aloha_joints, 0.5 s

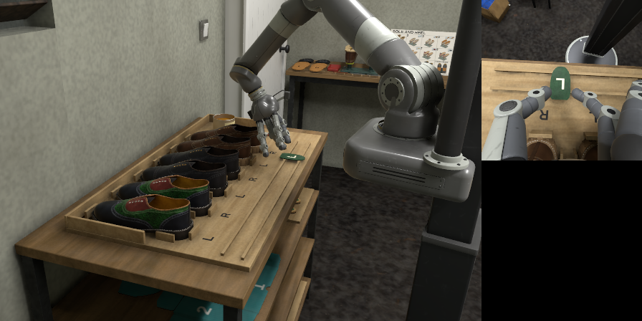R joints 29 53 13 86 -53 88 -130, 494 -244 82, -53 -11 -84, -20 98 0, 38, tips 0 -31 176, 30 123 158, 0 29 178, -30 124 157. Torso joints 852. Base. Camera -135 1151 641, 46 -80 -39, -86 -50 2
[0.505, 0.926, 0.223, 1.508, -0.927, 1.531, -2.275, 0.25, 0.000, -0.031, 0.176, 0.030, 0.123, 0.158, 0.000, 0.029, 0.178, -0.030, 0.124, 0.157, 0.852, 0.000, 0.000, 0.000]

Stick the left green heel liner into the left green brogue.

[0.505, 0.991, 0.220, 1.492, -0.918, 1.472, -2.235, 0.25, 0.000, -0.032, 0.176, 0.030, 0.126, 0.157, 0.000, 0.030, 0.178, -0.030, 0.124, 0.157, 0.852, 0.000, 0.000, 0.000]
